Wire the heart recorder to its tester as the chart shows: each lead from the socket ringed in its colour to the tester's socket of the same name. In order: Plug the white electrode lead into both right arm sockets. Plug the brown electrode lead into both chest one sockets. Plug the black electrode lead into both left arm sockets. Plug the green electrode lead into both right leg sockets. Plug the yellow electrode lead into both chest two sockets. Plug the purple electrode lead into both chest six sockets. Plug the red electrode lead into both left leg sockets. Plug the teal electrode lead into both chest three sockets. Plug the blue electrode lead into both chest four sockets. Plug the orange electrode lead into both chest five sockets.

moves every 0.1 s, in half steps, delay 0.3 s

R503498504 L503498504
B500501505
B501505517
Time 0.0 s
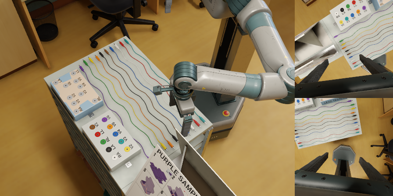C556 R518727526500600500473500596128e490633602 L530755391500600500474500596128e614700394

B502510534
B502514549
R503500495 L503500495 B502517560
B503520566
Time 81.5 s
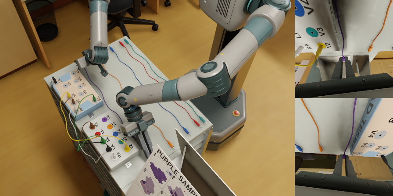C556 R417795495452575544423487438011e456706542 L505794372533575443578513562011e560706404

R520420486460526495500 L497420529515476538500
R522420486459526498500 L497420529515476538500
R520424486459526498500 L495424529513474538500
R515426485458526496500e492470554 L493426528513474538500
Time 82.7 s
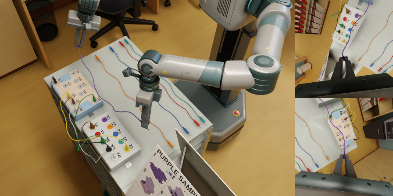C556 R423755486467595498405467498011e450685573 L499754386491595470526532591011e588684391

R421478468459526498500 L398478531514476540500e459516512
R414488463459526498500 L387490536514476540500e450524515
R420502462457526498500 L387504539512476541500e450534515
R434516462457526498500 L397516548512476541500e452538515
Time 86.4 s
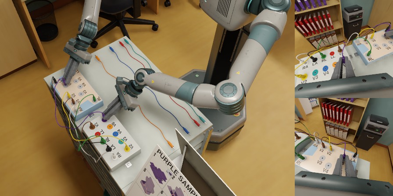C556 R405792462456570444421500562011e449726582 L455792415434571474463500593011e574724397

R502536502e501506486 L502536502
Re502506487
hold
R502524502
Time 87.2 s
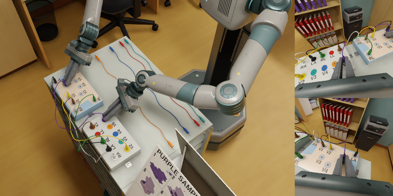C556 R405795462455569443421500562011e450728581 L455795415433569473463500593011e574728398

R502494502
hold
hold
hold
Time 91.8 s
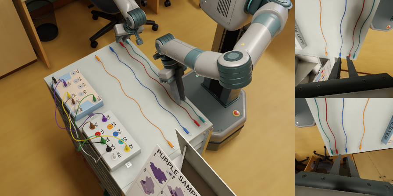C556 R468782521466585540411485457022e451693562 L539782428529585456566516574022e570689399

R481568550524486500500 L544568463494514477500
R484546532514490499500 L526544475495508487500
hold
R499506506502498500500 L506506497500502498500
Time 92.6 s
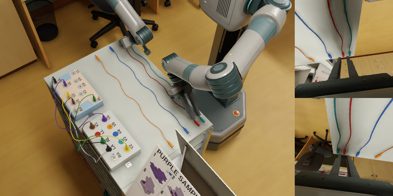C556 R468800536457571557420500440022e453703552 L555800420543571444580500560022e566703400

hold
L500498502
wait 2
R496512509 L507510493
R490524514 L511520484
R489534518 L515530481
R490534514 L511530484498502500500
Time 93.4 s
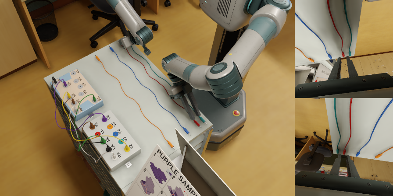C556 R468800536458571557420500440022e453703552 L555800420542571444580500560022e566703400

R496528509 L506528491
R499520504 L504522497
R500510502498500500500 L502514500500500500500
L502506502
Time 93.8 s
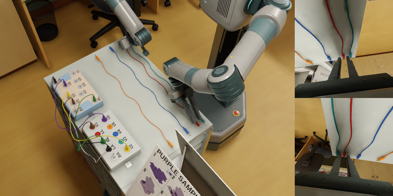C556 R466805539458571557420500440022e452707554 L557804417542571444580500560022e567706399

hold
R502504502500500500478 L502502502500500500478
hold
hold
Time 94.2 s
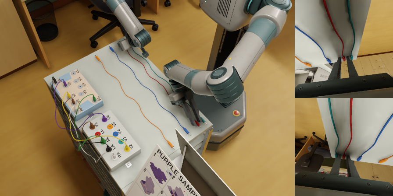C556 R465807539457571556420500440022e452708554 L557807416542570443580500560021e567708399

hold
hold
hold
R500474500494502499500 L500472500503498506500
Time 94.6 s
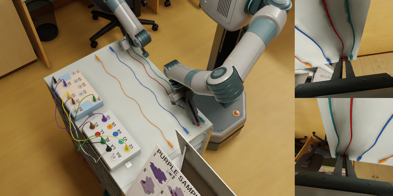C556 R466807539457570557420500440011e452708554 L557807417542570443580500560010e567708399

R500442498490506500500 L498440500504494509500
R498402488482510499500e490418547 L488400502505488517500e539420478
R500380478476516500500e492404554 L479380506507484525500e550404476
R498372466467520500500e495400562 L465372507508480531500e557400479
R496376456464524501500 L456376506509476535500e567408477
R492380449459526500500 L448380506511474539500e564418486
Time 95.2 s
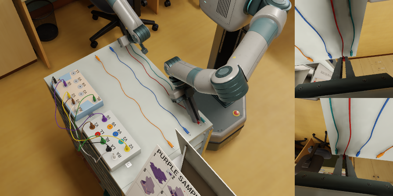C556 R465800538459574554418497442010e451702558 L556799416540573445578503562010e571702397

R490384445459526500500 L444386506511474539500
R485392444459526500500 L438394504512474541500
R479402441459526500500 L429402499510476541500
R464414440460526501500 L417412491510474541500
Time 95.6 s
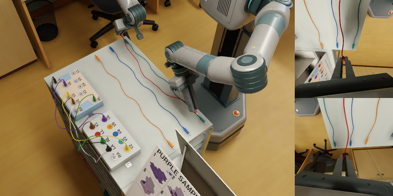C556 R464778531465584542412486455010e450685569 L549778417531583454568514572010e582685393

R454426439458524502500 L406424485510474541500
R441436438458524502500 L392436480512474541500
R431444438458524502500e502494544 L383444473512476541500e500492502
R423454437457526500500e501502538 L376454468510476541500e491498504
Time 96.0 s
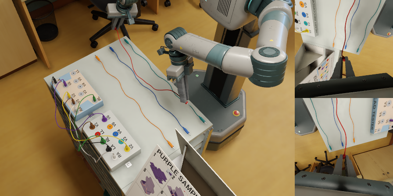C556 R461761521471592526406477474011e452676580 L537761417516592464552523582010e591676392

R415462437458524502500e498510533 L369462462510476541500e481506506
R411470437458524502500e495520525 L364472458510476541500e471514508
R407478438460524501500e493526520 L362478457509476539500
R403486439462524501500e492530514 L361486455507478539500
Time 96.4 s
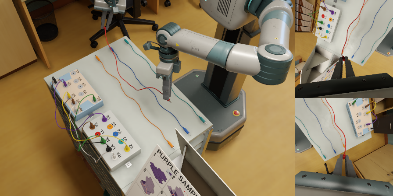C556 R449751510473596507404473495011e452674588 L518751413499596472532527591010e592674392

R403490441462522501500e492534510 L361490455507478539500
R403496441460522503500e491538504 L361498455507478539500
R408500442460524503500e493536503 L361500455510476541500
R412508445458524502500 L366510460510476541500
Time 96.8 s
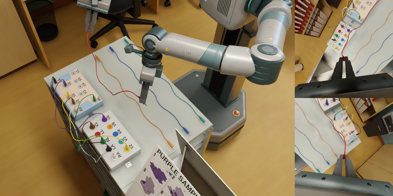C556 R433747499473595488404475515011e451678592 L494746406482595477512526596010e587676394

R423516449458526502500 L373518465510474543500
R439530455458526502500 L389532474508474543500
R458546463458526502500 L408546485508474543500
R492572479458524502500 L442572503508476541500
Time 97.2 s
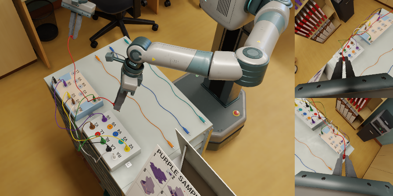C556 R417747489469590471408480534011e450683593 L470746398464591479493520598010e578682396

R523594494460522501500 L471594520509478539500e506580487
R543614500464518503500 L493614530509480535500
R540622499470516502500e500594524 L499624527508484529500e508568490
R521624490480510500500e500562508 L492626512506490519500e496600503
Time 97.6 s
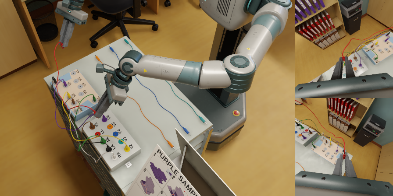C556 R407754482463581455415490552011e449693597 L453753395447581476474511596010e573692397

R499616484e500572480 L483618497e486596511
R491592485 L486596490e486580513
R495564493 L492564491
R498532500 L500534498
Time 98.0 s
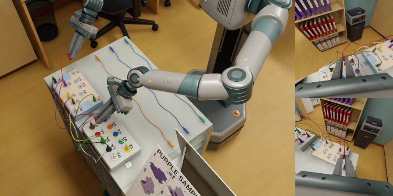C556 R413774482457571445421499561011e449708602 L451773398436572473463501593010e575706395

R503518504 L505516503
R504510501 L505510503
L502506500500500502500
hold
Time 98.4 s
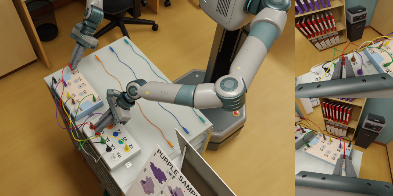C556 R411788480457571444421500561011e449716600 L448787397435571474463500593010e573716396

hold
hold
hold
R502498502
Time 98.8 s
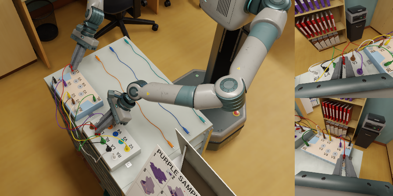C556 R411789480457571444421500561011e449718600 L448789397435571474463500593010e573718396

hold
L504498501
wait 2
L504496499
hold
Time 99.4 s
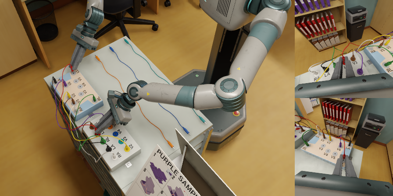C556 R411789480457571444421500561011e449718600 L448789397434571474463500593010e573718396

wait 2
R502500502 L502502502
R502504502 L502506502
R502508502 L502510502
R502510502 L502512502
R504512501 L502514502
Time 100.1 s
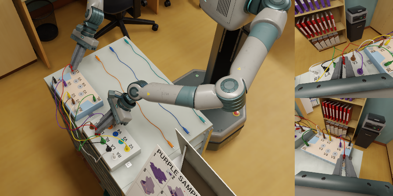C556 R411789480457571444421500561011e449718600 L449789397434571474463500593010e573718396

R504514501 L504514501
hold
R502506500
hold
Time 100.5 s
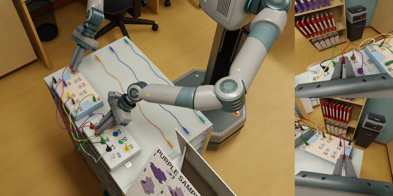C556 R411791480457571444421500561011e449719600 L449791397434571474462500593010e573719396

hold
R502516500 L502516500
R502526500 L502528502
R502536500 L502536502
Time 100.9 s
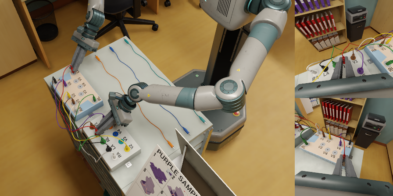C556 R411792480456570444421500561011e449720600 L449792397434570474463500593010e573720397

R502536502 L502538502
R502536500
L502532500
hold
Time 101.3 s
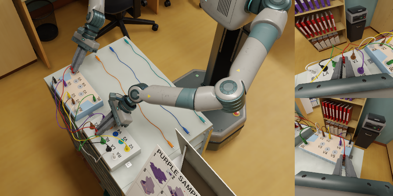C556 R411793480456569443421500561011e449721599 L449793397433570473462500593010e573722397

hold
R502516502 L504516499e491492504
R502506502 L504506499
R502500502 L504500499
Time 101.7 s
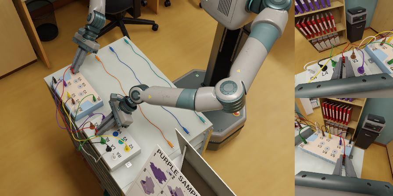C556 R411795480455568442421500561011e450723599 L449794397432569473463500593010e573724397

R502496502 L504496499
hold
hold
hold
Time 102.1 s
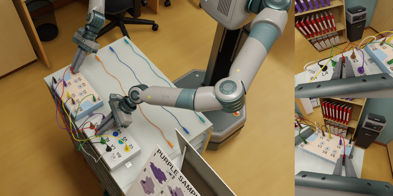C556 R411795480456570443421500561011e450722599 L449794397433570474463499593010e573722397

R504496501500502500511 L504496501500500498512
hold
L502496502
R502498500
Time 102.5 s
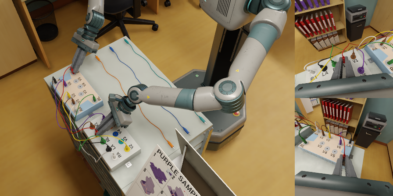C556 R411795480457570444421501561011e449721599 L449794397434571474463499593010e573721397

R508486509502498502500 L511486504498500498500
R519464523506496501500e498466513 L530464511497502496500
R536438542512492500500 L555438522496508489500
R553418557520488500500 L579420532494512481500
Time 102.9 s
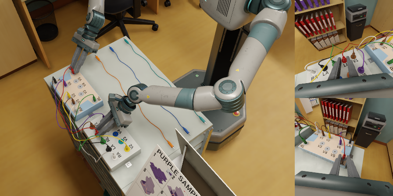C556 R411794480456570444421501562022e450721599 L449794397435571474463500593022e573721397

R567422565531482500500 L595422539493518473500
R575434561536478499500e499450514 L602436544491522465500e529412482
R577450553540476499500e499428494 L602454544490524459500e519414492
R576466545542474498500e498428476 L600466544490526457500
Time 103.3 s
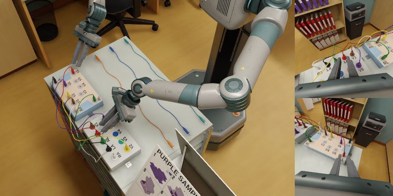C556 R416786486458574447419497559022e450713604 L456786400438574474466504594022e577713394

R573470539545474500500 L596474543490526457500
R572478537544474498500 L595480541490526457500
R572482535544474498500 L593484541490526457500
R570486536544474498500 L593488541490526457500
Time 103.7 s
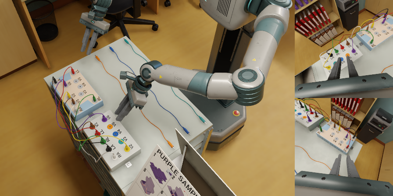C556 R428776496464584459412485546022e450702607 L473776407451584477481515597022e582699391

R570490536545474500500 L593492540490524457500e483456515
R570494538545474500500 L593494540490524457500
R568496538545474500500 L594498537490526457500
R567500540543474500500e502470433 L596502537490526455500
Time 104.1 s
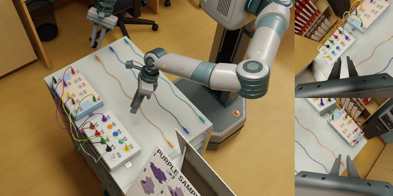C556 R440773502470592476407477527022e449693600 L488773414468592477501524597022e583690392

R565504541543476500500e503472428 L598506533488526456500
R563510543543476500500e504476426 L600510532488526457500
R561514545544476498500 L600514532488526457500
R559516546542474498500 L601518530490524457500
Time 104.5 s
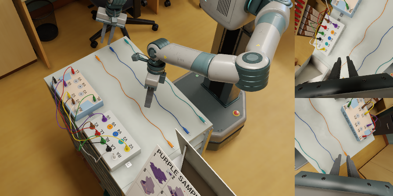C556 R451773508472596496404472505022e449687591 L504773420488596474522528594022e581684394

R560520548542474498500 L603522527490524457500
R560524550543474500500 L602526526490524457500e463506519
R556530550543476500500 L604530525490526457500e461510520
R554532551543476500500 L602534522488526457500
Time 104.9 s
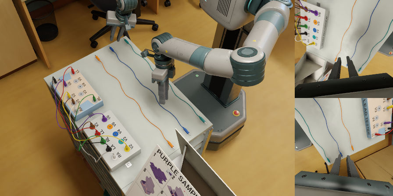C556 R462775516471595516405474484022e450683579 L521775425507594468542527587022e577681396

R549538554543476500500 L601538520488526459500
R545542555543474500500 L600542514488524459500
R531554559543476500500 L596554502490524459500
R516568562540476499500 L589568485490524459500
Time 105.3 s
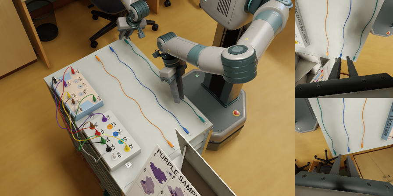C556 R471780524468588534409481464022e451685566 L538780429524588459561519577022e571682399

R497576560535480500500 L572576474491520465500
R483572550526484499500e504562477 L553572468493516473500
R482554536516490501500e502540487 L534554473495510485500e489544504
R489528518508494500500 L517530485497506493500e494520501
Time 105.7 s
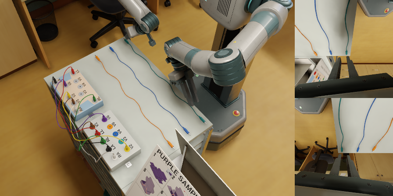C556 R477789534462578550415492447022e453694553 L554789430537578449575508566022e564691402

R498510509
hold
hold
hold
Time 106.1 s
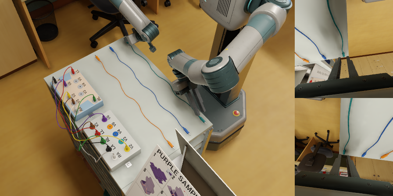C556 R474799541458571557420499440022e453702550 L561800425542571443580500560022e562699403

hold
L502498500
R502498500
hold
hold
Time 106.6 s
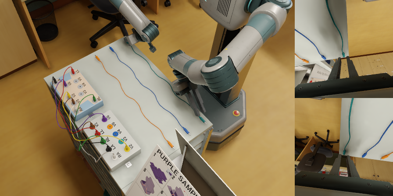C556 R474800541457571556420500440022e453702550 L561800425542571443580500560022e562700403

hold
R495510507 L507508493
R490522514 L514520485
R487532519 L517530483500498500500
R491534516 L515530485
R494530511 L511526492
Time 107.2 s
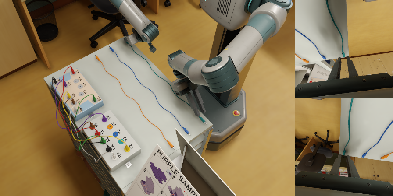C556 R474800541457571556420500440022e453702550 L561800424542571443580500560022e562700403

R499522506 L506520497
R500512502500500498500 L502514500
hold
hold
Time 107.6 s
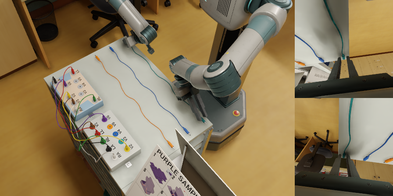C556 R472806543458571557420500440022e453706552 L564805421543571444580500561022e564703401

R502504502500500500478 L500500502502500500478
hold
L500500500500500500500
hold
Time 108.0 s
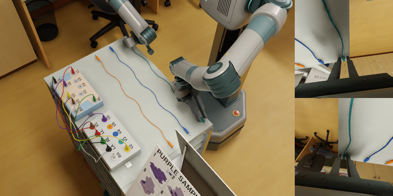C556 R472807544458571557420500440022e453707552 L564807421543571443580500560022e564705401

hold
hold
R500474502496502499500 L502470500501498504500
R500442500489506498500 L498438500504494509500
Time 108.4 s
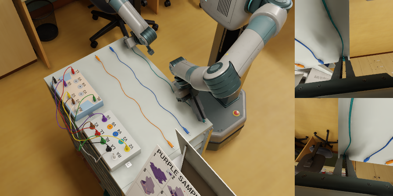C556 R472807543457570557420500440011e453707551 L564807421543571444580500560011e564705402

R498402490482510499500 L488402502505490517500
R500382480474516501500 L479382506507484525500
R497374464468520502500e496394568 L467374508508480531500e567392477
R495374454464524501500e501398571 L456374506509476535500e574394482
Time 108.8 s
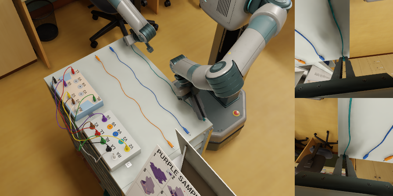C556 R471802543459573555419498442011e452704554 L563801421541573445579502562011e566701400

R492380447461526499500e505406572 L449378508511474537500
R491386443459526500500 L444384506511474539500
R485394440459526500500 L439392501512474541500
R479402433458524502500 L434402494510474541500
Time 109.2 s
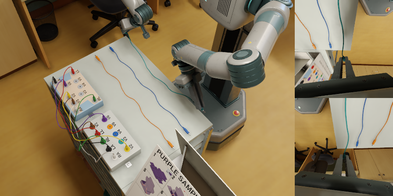C556 R471781537464582544413487453011e451687566 L557780422533582454569512571011e577683396

R468414425460524501500 L425414481510474541500
R456424417458524502500 L417426471510476541500
R444436409457526500500 L411436460510476541500
R435446404457526500500e502494522 L405444451510476541500e539496491
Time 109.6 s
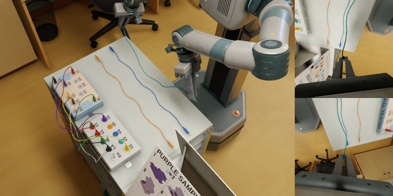C556 R468763526470591528407478471011e452674578 L546762422519591464553522582011e591671394

R426454398458526502500e500500508 L399454442510476541500e529504491
R419462393458524502500e497508496 L394462434510476541500e519512490
R414470388458524502500e493518487 L391470429510476541500e510522490
R412478386460522501500e494524479 L390478425509476539500e500528490
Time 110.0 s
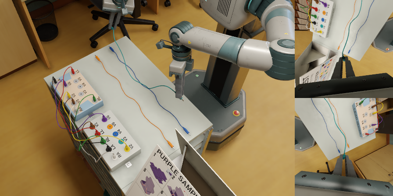C556 R458752510473596509404474492011e453671584 L531751415501596471534527590011e600668392

R408486387460522503500e492530471 L390486421509476539500e494532491
R408490387460522503500e491534465 L390490421509476539500e486536492
R410496387460524503500e493538461 L390496423507476539500e482540491
R414502388458524502500e492542457 L392500425508476541500e478542492
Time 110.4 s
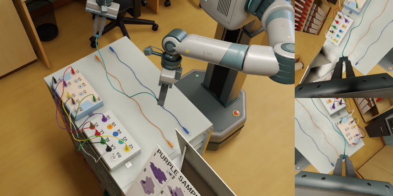C556 R443747491473596490404474512011e453673583 L512746403484596477515526595011e603670390

R422510390458524502500 L396510432508476541500e478548492
R429518395456526502500 L403518441510476543500e480552492
R450534406456526502500 L417534459510476543500
R471550420456526502500 L433548478508474543500
